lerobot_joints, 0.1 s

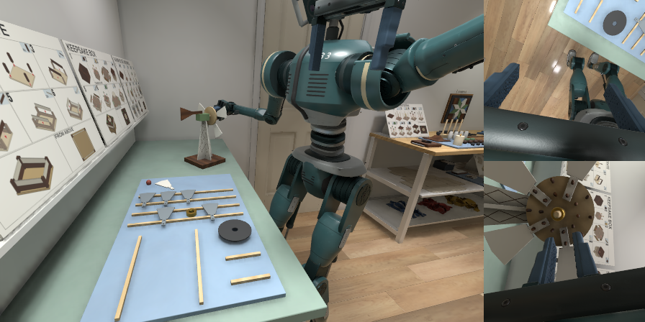R joints -34 36 71 74 132 -98 -14, 210 -588 1036, 83 55 -4, -14 28 95, 22. L joints 142 67 -107 115 -58 109 -129, 332 301 1242, 0 -1 -100, 0 -100 1, 110. Torso joints 460. Base. Camera 665 569 1209, -46 -82 -34, -88 48 4
{"right_j1.pos": -34.5, "right_j2.pos": 35.9, "right_j3.pos": 71.3, "right_j4.pos": 74.2, "right_j5.pos": 132.2, "right_j6.pos": -98.1, "right_j7.pos": -13.8, "right_grip.pos": 20, "left_j1.pos": 141.5, "left_j2.pos": 67.1, "left_j3.pos": -106.8, "left_j4.pos": 115.0, "left_j5.pos": -58.3, "left_j6.pos": 109.2, "left_j7.pos": -129.2, "left_grip.pos": 100, "t1.pos": 460.3, "forward.pos": 0.0, "left.pos": 0.0, "turn_left.pos": 0.0}

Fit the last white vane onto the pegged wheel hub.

{"right_j1.pos": -39.5, "right_j2.pos": 29.2, "right_j3.pos": 74.5, "right_j4.pos": 81.2, "right_j5.pos": 131.2, "right_j6.pos": -98.7, "right_j7.pos": -12.4, "right_grip.pos": 20, "left_j1.pos": 141.6, "left_j2.pos": 67.3, "left_j3.pos": -106.8, "left_j4.pos": 115.0, "left_j5.pos": -58.3, "left_j6.pos": 109.3, "left_j7.pos": -129.3, "left_grip.pos": 100, "t1.pos": 460.2, "forward.pos": 0.0, "left.pos": 0.0, "turn_left.pos": 0.0}
